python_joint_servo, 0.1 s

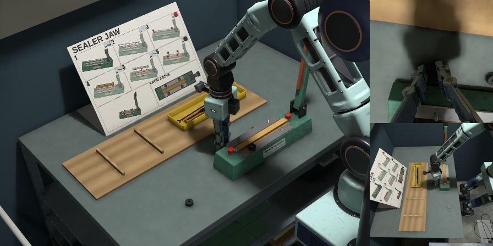R joints -2 36 2 106 -1 38 -18, 514 29 26, 1 0 -100, 39 -92 0, 19. Torso joints 373. Base. Camera -523 875 1151, 65 -45 -61, -61 -79 -8
arm.servo_j([-0.034, 0.626, 0.032, 1.843, -0.025, 0.665, -0.322])
arm.gripper.move(0.019)
torso.move(0.373)
base.move(0.000, 0.000, 0.000)

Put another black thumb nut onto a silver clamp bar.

arm.servo_j([-0.033, 0.612, 0.032, 1.843, -0.024, 0.680, -0.322])
arm.gripper.move(0.011)
